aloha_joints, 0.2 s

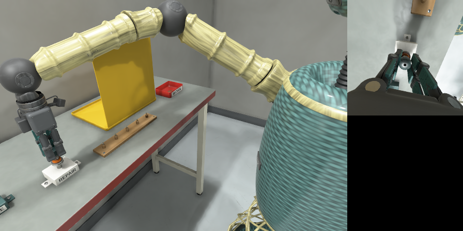R joints 122 5 61 74 129 78 -4, 805 142 98, 0 0 -100, -87 50 0, 25. Torso joints 445. Base. Camera 334 537 502, 21 -83 -52, -98 -22 -4
[2.132, 0.092, 1.071, 1.295, 2.246, 1.368, -0.067, 0.22, 0.445, 0.000, 0.000, 0.000]

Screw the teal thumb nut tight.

[2.158, 0.074, 1.031, 1.295, 2.279, 1.348, 0.180, 0.11, 0.445, 0.000, 0.000, 0.000]
